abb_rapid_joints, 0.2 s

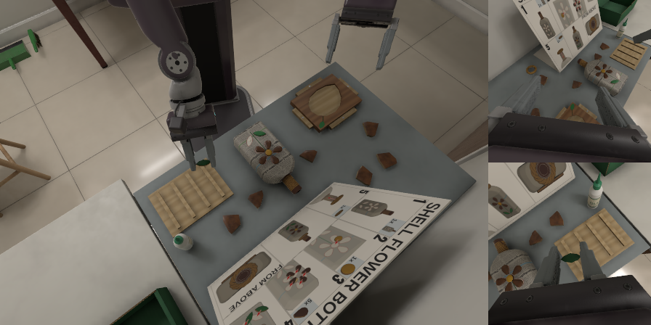R joints -21 11 88 46 103 -13 95, 532 -54 135, 57 0 -82, -1 -100 0, 35. L joints 46 -1 61 100 94 49 12, 413 312 245, 72 -34 -60, -52 -84 -16, 94. Torso joints 755. Base. Camera 780 1 675, -39 6 -92, 20 98 -2
T_ROB_R: MoveAbsJ [-21.4,10.7,87.7,45.6,102.6,-12.6,95.2], vmax, fine, tool0;
T_ROB_R: g_MoveTo 34.9;
T_ROB_L: MoveAbsJ [45.9,-1.0,61.4,100.5,93.8,49.0,12.3], vmax, fine, tool0;
T_ROB_L: g_MoveTo 94.0;
Set_torso [755.3];
Set_base [0.0,0.0,0.0];

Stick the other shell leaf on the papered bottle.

T_ROB_R: MoveAbsJ [-19.7,5.4,91.4,48.4,94.7,-1.6,88.0], vmax, fine, tool0;
T_ROB_R: g_MoveTo 31.9;
T_ROB_L: MoveAbsJ [45.9,-1.0,61.4,100.5,94.0,49.0,12.2], vmax, fine, tool0;
Set_base [0.1,-0.1,0.0];
